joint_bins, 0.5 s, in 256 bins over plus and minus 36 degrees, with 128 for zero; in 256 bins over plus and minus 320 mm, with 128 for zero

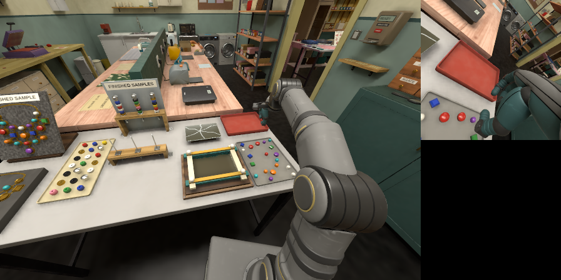R joints 4 13 5 75 -1 54 -1, 581 19 166, 0 0 -100, 100 4 0, 18, tips 14 18 91, 14 60 91, 5 37 62. Torso joints 407. Base. Head 8 42. Camera 39 170 528, 73 10 -68, 14 -99 0

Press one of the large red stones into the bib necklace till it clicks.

120 127 125 188 117 68 146 58 128 128 128 128 128 128 128 128 128 128 128 128 128 128 128
